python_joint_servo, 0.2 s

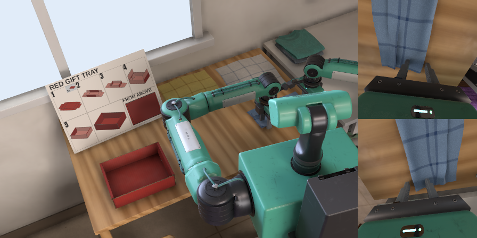R joints 87 56 -89 109 87 -89 -47, 550 -292 779, 0 0 -100, 99 17 0, 42. L joints 86 7 -89 94 86 -90 7, 515 -92 779, 1 0 -100, -98 -18 0, 42. Torso joints 453. Base. Camera -546 412 2040, 68 -10 -72, -24 -97 -9
right.servo_j([1.514, 0.986, -1.558, 1.908, 1.526, -1.551, -0.819])
right.gripper.move(0.042)
left.servo_j([1.504, 0.121, -1.556, 1.637, 1.496, -1.577, 0.127])
left.gripper.move(0.042)
torso.move(0.453)
base.move(0.000, 0.000, 0.000)

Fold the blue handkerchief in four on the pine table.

right.servo_j([1.508, 0.986, -1.559, 1.907, 1.522, -1.547, -0.820])
left.servo_j([1.499, 0.121, -1.559, 1.636, 1.491, -1.574, 0.126])
